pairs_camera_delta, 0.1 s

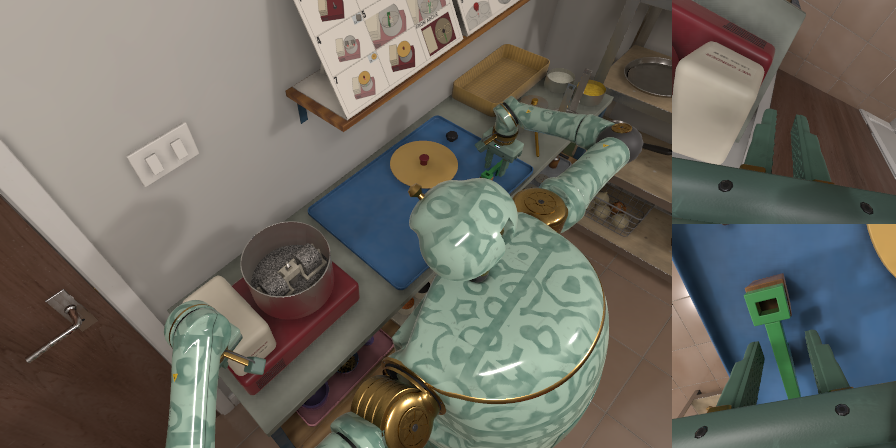R 489 -172 1389, 8 61 79, -66 -56 50, 40. L -216 264 823, -9 52 85, -52 70 -49, 16. Base. Camera 1078, -8 -61 -79

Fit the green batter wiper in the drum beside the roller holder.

R: position x=+1 y=+0 z=+0 grip=-40 | L: position x=+0 y=+0 z=+0 | base forward=+0 left=+0 turn_left=+0.0
